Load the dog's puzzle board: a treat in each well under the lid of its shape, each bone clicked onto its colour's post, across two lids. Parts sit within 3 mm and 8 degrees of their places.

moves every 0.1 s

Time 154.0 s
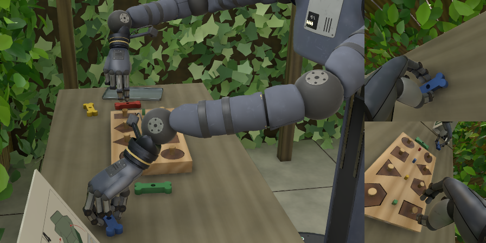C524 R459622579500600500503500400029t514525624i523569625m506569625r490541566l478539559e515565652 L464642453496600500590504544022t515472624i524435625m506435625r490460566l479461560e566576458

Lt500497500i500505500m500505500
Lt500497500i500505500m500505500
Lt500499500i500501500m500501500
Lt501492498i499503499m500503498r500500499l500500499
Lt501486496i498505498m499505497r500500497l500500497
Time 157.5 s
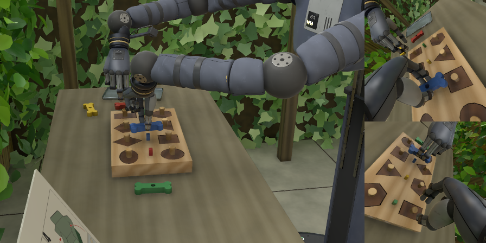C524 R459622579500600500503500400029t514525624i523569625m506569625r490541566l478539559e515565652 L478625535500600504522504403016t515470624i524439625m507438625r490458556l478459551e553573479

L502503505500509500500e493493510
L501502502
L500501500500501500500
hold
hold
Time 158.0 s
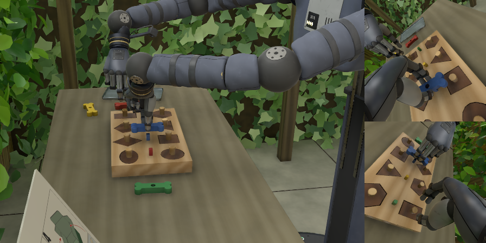C524 R459622579500600500503500400029t514525624i523569625m506569625r490541566l478539559e515565652 L479627536501600504514504401016t515470624i524439625m507438625r490458556l478459551e551571482

L501502500
L501504499e500499498
L501506499e500498498
L500508499e499498501
L500511500e500500503
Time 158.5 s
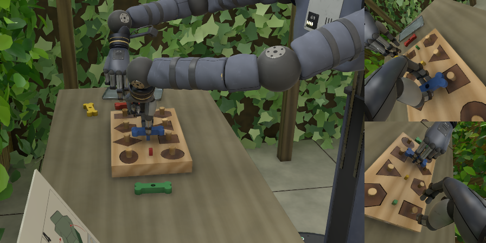C524 R459622579500600500503500400029t514525624i523569625m506569625r490541566l478539559e515565652 L479630536501600504514504401016t515470624i524439625m507438625r490458556l478459551e551571482

L500511500e500501503
L501512500e500502503
L500509499e500501502
L500505499
hold
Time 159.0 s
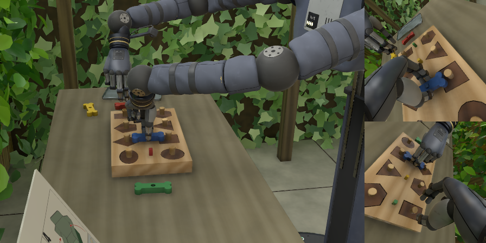C524 R459622579500600500503500400029t514525624i523569625m506569625r490541566l478539559e515566652 L479634536501600505514504401016t515470624i524439625m507438625r490458556l478459551e551571483

hold
hold
L500505499t502475491i498514496m499513495r499499500l500499500
L501509499t504467485i497518493m499517492
L501514499t504466485
L500519499i497518493
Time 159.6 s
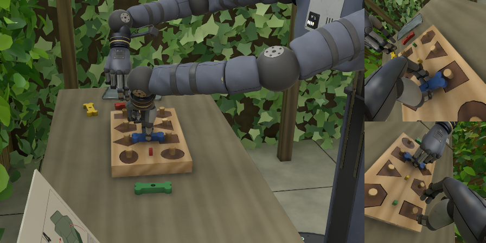C524 R459621579500600500503500400029t514525624i523569625m506569625r490541566l478539559e515565652 L479634536500600505514505401015t515469624i523440625m507439625r490457556l478458551e551572484

L501521499m498517492
hold
L500515498
L500509498
L500503498
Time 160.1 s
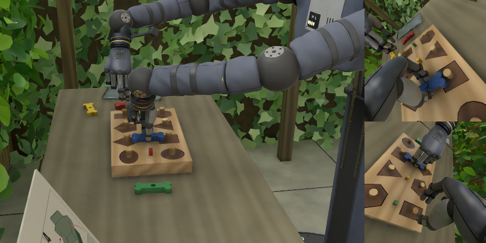C524 R459622579500600500503500400029t514525624i523569625m506569625r490541566l478539559e515566652 L479635536500600505514505401015t515469624i523440625m506440624r489457556l478458551e551572485

L500498498
L500498498
L500498499
hold
hold
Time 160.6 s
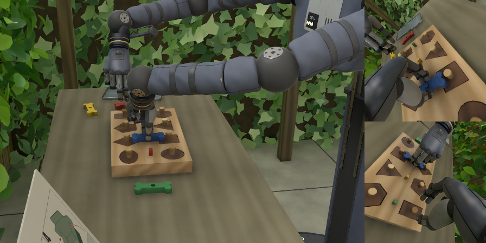C524 R459622579500600500503500400029t514525624i523569625m506569625r490541566l478539559e515566652 L479634536501600504514504401015t515469624i523439626m506439625r489457556l478458551e551572484

Lt503474490i498514495m499513494
Lt501491497i499505498m500505498
Lt500501500i500499500m500499500
Lt500502500i500498500m500498500
Lt500503500i500497500m500497500
Lt500504500i500496500m500497500
Lt500503500i500496499m500496499r500500502l501502503
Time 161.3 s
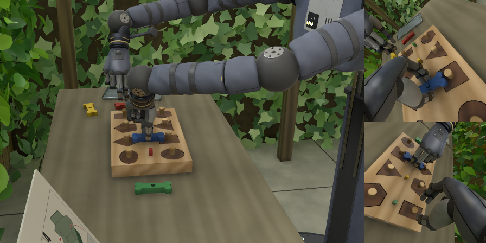C524 R459622579500600500503500400029t514525624i523569625m506569625r490541566l478539559e515565652 L479634536501600504514504401023t515473624i523435626m506435625r489457556l478458551e551572483

Li500497500m500498500r500502506l500501503
R500500501t501497500i500502500m500502500 L501499500i500499500r500501505l501502505
R500500508499498500500 L501492500t500500501r500501502l500500503
R499500517499497500500m500502500e503495507 L501482499500499500500t500501501i500499500m500498500r500500502l500500503
R498500529499496500500 L507473494499497500500r500500502l500500502
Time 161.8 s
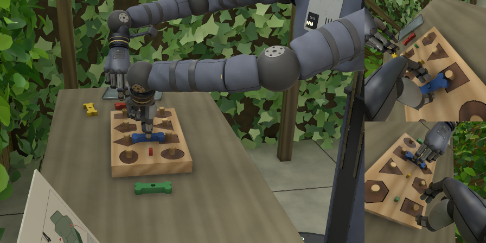C524 R459622582500600500505500400034t515522624i523571625m506571625r490541566l478539559e516565654 L479630536501600504515504401027t514475625i523432626m507433625r490459562l478460557e551570481

R497501539499495499500 L515468487499496500500e510484461
R497504546499495499500 L527472477500494500500i500499500r500500502l501500501e520486448
R497506548499495500500 L535479470500492500500r500500502l501500501e530490443
R497509546499495500500 L540487465500492499500e535493446
R497512540499495499500 L541491465500492499500r500501501l500501501
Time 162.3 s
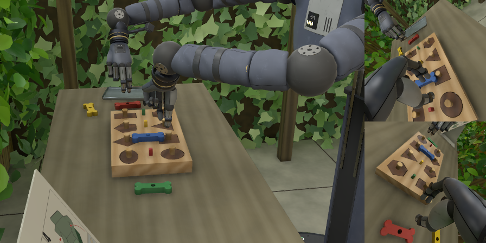C524 R457624606501600497514497401034t515522624i523571625m506571625r490541566l478539559e521563660 L494617523500600503527503404030t514475625i524431626m507431625r490459565l479460559e563564454

R497517530500495499500 L542497465499492499500r500501501
R498518520500495500500 L541499465499492499500
R499516511500496500500 L541500465500492499500l501500500
R500511504500497500500 L541500465500492500500e549493468
R501506501500498500500 L542500464499492500500e550490472
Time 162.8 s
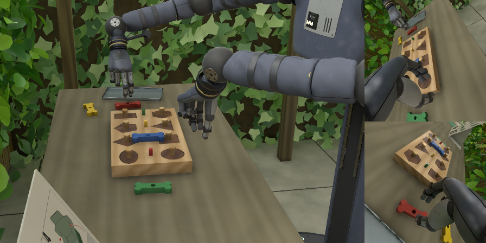C524 R456633616502600496522496403034t515522624i523571625m506571625r490541566l478539559e520566658 L516616503499600502542502409030t514475625i524431626m507431625r490460566l479461560e588561433

L541500465499492499500e550491477
R500500500 L538502468500492499500e549493482
L534503471500492499500
L528503475499492499500
L522504480499492500500
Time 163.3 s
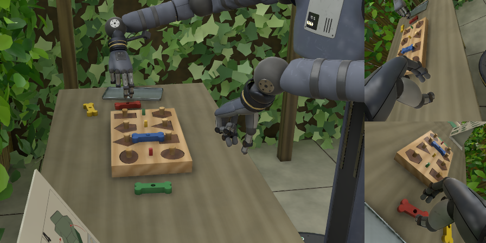C524 R456633616502600496523496403034t515522624i523571625m506571625r490541566l478539559e520567657 L535617486500600501555501417030t514475625i524431626m507431625r490460566l479461559e613557424

L515505487499494500500
L509506493499496499500
L503504497
hold
hold
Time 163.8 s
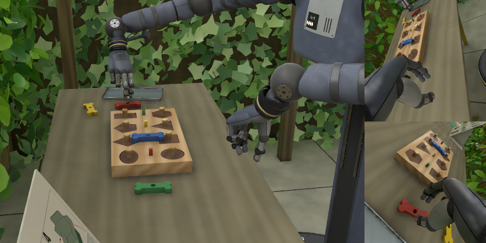C524 R456633616502600496523496403034t515522624i523571625m506571625r490541566l478539559e520567657 L540619482500600500561500421030t514475625i524431626m507431625r490460566l479461559e620557423

hold
R500509500
R500517500t500503500i500497500m500497500
R500520500t500505499m500498499
R500517500t500504500i500497500m500497500
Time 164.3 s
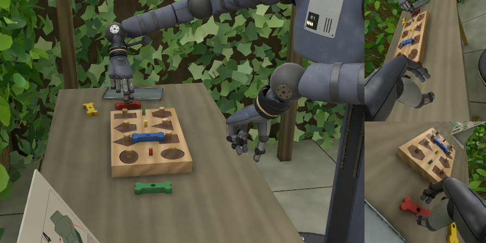C524 R456639616502600496523496403030t515524624i523569625m506569625r490541566l478539559e519569655 L540619482500600500561499421030t514475625i524431626m507431625r490460566l479461559e620557423

R500512500t500504500i500495500m500495500
R500507500i500495500m500496501
R501503500t500504500i500495500m500495500
Rt500504500i500495500m500495500
R500500500t500504500i500495500m500495500
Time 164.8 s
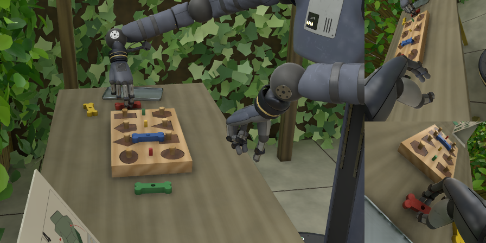C524 R456643616502600496523496403020t515529624i524563626m506563625r490541566l478539559e519571654 L540619482500600500561499421030t514475625i524431626m507431625r490460566l479461559e620557423

Rt500499500i500500499m500497500
Rt500506498i500497498m500498498
Rt501514496i499494498m500496497r500500497l501500498
R500499500t502519494i499492498m500494497
R500491500m499493497r500500497l501501497
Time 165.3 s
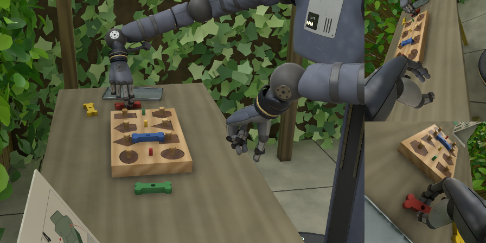C524 R456643616502600496523496403017t515530624i524562625m507562625r490541564l479539558e519571654 L540619482500600500561499421030t514475625i524431626m507431625r490460566l479461559e620557423

R501481498i499491497m499492497r500500497
R503472490500501500500t501516495l501500497
R505466480r500500497l500500498e503484511
R508468468500501500500e502486508
R512476457t502516495r500500497l500500498e499492502
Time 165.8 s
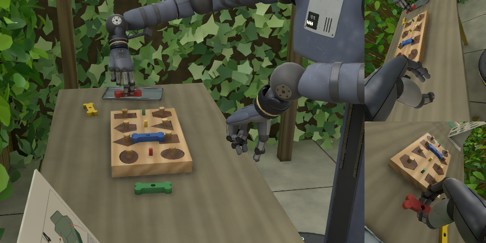C524 R458628608502600497522496402016t515530624i524561625m506562625r490540560l479540555e520565659 L540619482500600500561499421030t514475625i524431626m507431625r490460566l479461559e620556423

R513484450500501500500e496498496
R514490448r500501498l500501498e494501492
R514495448499501499500e492504488
R514498447499502499500
R514499447r499501499l500501499
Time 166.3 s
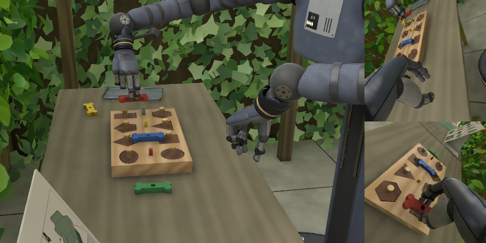C524 R465623580502600496519496402016t515530624i524561625m506562625r491541557l479541552e516566654 L540619482500600500561499421030t514475625i524431626m507431625r490460566l479461559e620557423

R514500447500501501500
R514500447
R514499447500501500500i498491497r500501499l500501499e487504473
R514500448
R514500448499501500500
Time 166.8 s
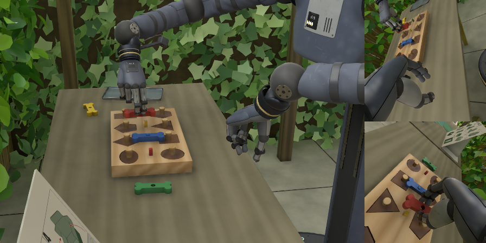C524 R473623551502600497518497402016t515530624i524561625m506562625r490542556l478542551e510569639 L540619482500600499561499421030t514475625i524431626m507431625r490460566l479461559e620556423

R514500448499502500500
R514500448
R513502451500501500500e492502464
R512502456
R510503464500501501500
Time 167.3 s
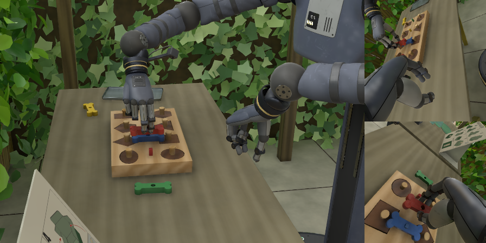C524 R480624524503600497516496401016t515530624i524561625m506562625r490543556l478542551e505572620 L540619482500600500561499421030t514475625i524431626m507431625r490460566l479461559e620556423

R508503471
R505504481500501500500
R503505489
R501504496
hold
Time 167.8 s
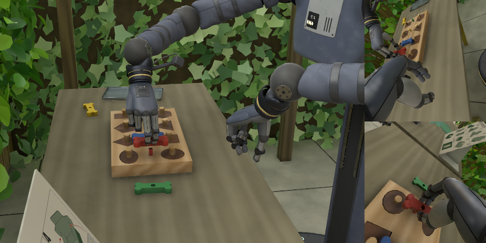C524 R482626514502600497514497401016t515530624i524561625m506562625r490543556l478542551e504573612 L540619482500600500561499421030t514475625i524431626m507431625r490460566l479461559e620556423

hold
R500499500
hold
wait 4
R499502500500501500500
R499505500500502500500
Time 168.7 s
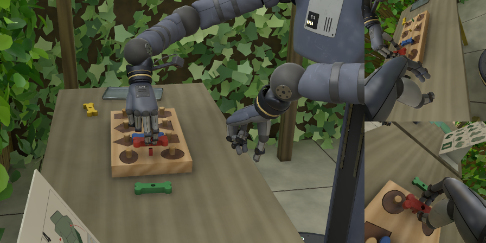C524 R482627514502600497514496401016t515530624i524561625m506562625r490543556l478542551e504574612 L540619482500600500561499421030t514475625i524431626m507431625r490460566l479461559e620556423

R500507500500502500500
R500508500
R500510501
R500512501
R500511500
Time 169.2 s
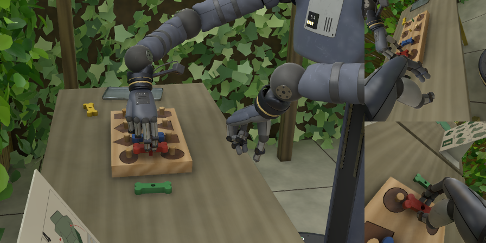C524 R482632514502600497512496401016t515530624i524561625m506562625r490543556l478542551e505576612 L540619482500600500561499421030t514475625i524431626m507431625r490460566l479461559e620556423

R500509500
R500505500
hold
hold
R500505500t503520493i498489496m500491496
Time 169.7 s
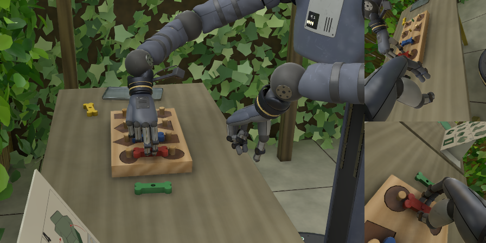C524 R482634514502600496512496401016t515530624i524561625m506562625r490543556l478542551e506577611 L540619482500600500561499421030t514475625i524431626m507431625r490460566l479461559e620556423

R500509500t504531487i497484494m499486494l501499501
R500514500t505534485i497482493m499485493
R500519500
R499521501t504534485m500485493
Rl500501499
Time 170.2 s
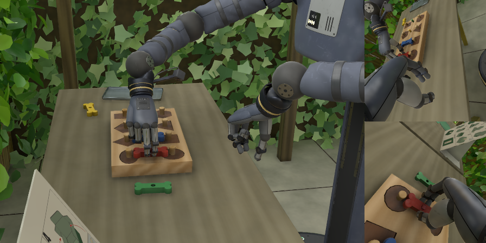C524 R482635514501600495512495401015t516531624i523560625m506560624r490543556l478541552e507578611 L540619482500600499561500421030t514475625i524431626m507431625r490460566l479461559e620556423

R499515501
R500509501e499499501
R500503501
R500498500
R500498500
